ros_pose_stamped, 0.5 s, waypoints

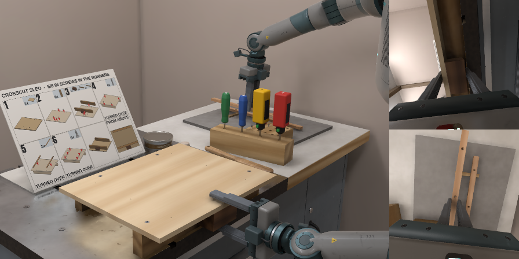R 453 -826 76, 8 -6 -99, -57 -82 0, 18. L 464 -29 43, 85 -53 0, 0 0 -100, 70. Base. Camera 310 1064 624, 18 -93 -32, -98 -19 1
right_pose: {position: {x: 0.4530, y: -0.8257, z: 0.0758}, orientation: {x: 0.953, y: -0.297, z: 0.050, w: 0.017}}
right_gripper: {position: 0.0175}
left_pose: {position: {x: 0.4639, y: -0.0286, z: 0.0433}, orientation: {x: -0.344, y: 0.618, z: -0.617, w: 0.345}}
left_gripper: {position: 0.0696}
base: {forward: 0.0000, left: 0.0000, turn_left: 0.000}

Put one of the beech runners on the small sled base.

right_pose: {position: {x: 0.4812, y: -0.7044, z: 0.2151}, orientation: {x: 0.955, y: -0.292, z: 0.048, w: 0.016}}
right_gripper: {position: 0.0000}
left_pose: {position: {x: 0.4641, y: -0.0286, z: 0.0432}, orientation: {x: -0.344, y: 0.618, z: -0.617, w: 0.344}}
